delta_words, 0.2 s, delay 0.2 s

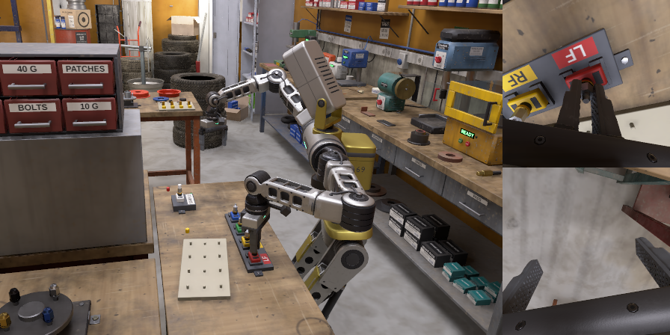R -147 625 1860, 0 100 0, -76 0 -65, 110. L 36 696 1133, 0 100 0, -38 0 -93, 13. Base. Camera 757, 1 36 93, 100 -4 0

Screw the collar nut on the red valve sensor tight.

R right 0 L right 0 tipaway 0 open 11 B500500500
